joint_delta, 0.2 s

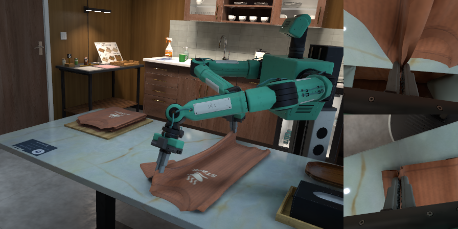R joints 90 8 -102 113 -80 87 -118, 353 26 842, -22 -20 -95, -65 76 -1, 4. L joints 94 37 -113 59 81 -64 68, 807 430 841, 29 25 -92, -65 76 1, 5. Torso joints 562. Base. Camera 990 1397 1338, -21 -94 -28, -98 20 6

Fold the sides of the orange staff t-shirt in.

R516473528504530513531501 L527541505547495478497495 B500500500
